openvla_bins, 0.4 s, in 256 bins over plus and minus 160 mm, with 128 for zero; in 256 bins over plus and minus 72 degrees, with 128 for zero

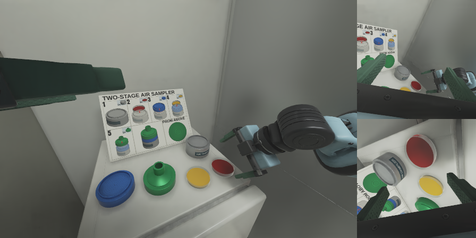R 179 128 403, -35 54 77, 23 84 -48, 110. L -118 -37 146, 48 -30 83, 86 -1 -50, 110. Base. Camera 1240, 0 -91 -41

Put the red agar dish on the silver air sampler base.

131 136 149 150 106 62 255 128 128 128 128 128 128 255 128 128 128
